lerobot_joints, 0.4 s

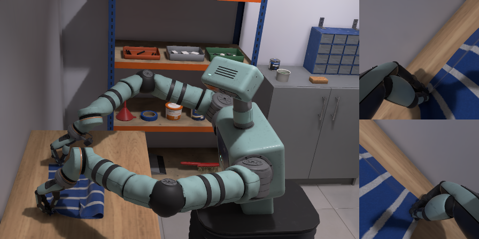R joints 114 42 -97 75 -123 67 -131, 677 -71 12, 3 0 -100, 100 1 3, 0, tips 11 39 104, 18 38 104, 3 37 104. L joints 101 55 -80 80 89 -73 75, 683 178 13, 2 0 -100, -100 -1 -2, 0, tips 13 -32 104, 17 -37 104, 3 -38 106. Torso joints 179. Base. Camera 490 1237 850, -15 -88 -45, -99 12 8
{"right_j1.pos": 113.7, "right_j2.pos": 41.6, "right_j3.pos": -96.9, "right_j4.pos": 75.2, "right_j5.pos": -123.1, "right_j6.pos": 67.1, "right_j7.pos": -131.5, "right_grip.pos": 0, "right_thumb_x.pos": 11.1, "right_thumb_y.pos": 38.8, "right_thumb_z.pos": 104.4, "right_index_x.pos": 18.0, "right_index_y.pos": 38.3, "right_index_z.pos": 104.2, "right_middle_x.pos": 3.3, "right_middle_y.pos": 37.3, "right_middle_z.pos": 104.5, "left_j1.pos": 100.5, "left_j2.pos": 55.3, "left_j3.pos": -80.3, "left_j4.pos": 80.0, "left_j5.pos": 89.1, "left_j6.pos": -72.7, "left_j7.pos": 75.1, "left_grip.pos": 0, "left_thumb_x.pos": 12.6, "left_thumb_y.pos": -31.7, "left_thumb_z.pos": 104.4, "left_index_x.pos": 17.4, "left_index_y.pos": -37.3, "left_index_z.pos": 103.7, "left_middle_x.pos": 2.8, "left_middle_y.pos": -37.8, "left_middle_z.pos": 105.6, "t1.pos": 179.5, "forward.pos": 0.0, "left.pos": 0.0, "turn_left.pos": 0.0}

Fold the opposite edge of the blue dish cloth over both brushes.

{"right_j1.pos": 116.2, "right_j2.pos": 43.6, "right_j3.pos": -96.9, "right_j4.pos": 78.6, "right_j5.pos": -123.5, "right_j6.pos": 68.7, "right_j7.pos": -130.6, "right_grip.pos": 0, "right_thumb_x.pos": 15.9, "right_thumb_y.pos": 65.4, "right_thumb_z.pos": 90.3, "right_index_x.pos": 15.0, "right_index_y.pos": 22.3, "right_index_z.pos": 95.2, "right_middle_x.pos": 4.6, "right_middle_y.pos": 28.6, "right_middle_z.pos": 99.7, "left_j1.pos": 103.4, "left_j2.pos": 57.6, "left_j3.pos": -81.5, "left_j4.pos": 83.2, "left_j5.pos": 90.5, "left_j6.pos": -73.6, "left_j7.pos": 76.8, "left_grip.pos": 0, "left_thumb_x.pos": 15.7, "left_thumb_y.pos": -58.5, "left_thumb_z.pos": 91.2, "left_index_x.pos": 15.4, "left_index_y.pos": -23.2, "left_index_z.pos": 95.5, "left_middle_x.pos": 4.9, "left_middle_y.pos": -28.2, "left_middle_z.pos": 100.0, "t1.pos": 179.2, "forward.pos": -0.1, "left.pos": 0.1, "turn_left.pos": 0.0}
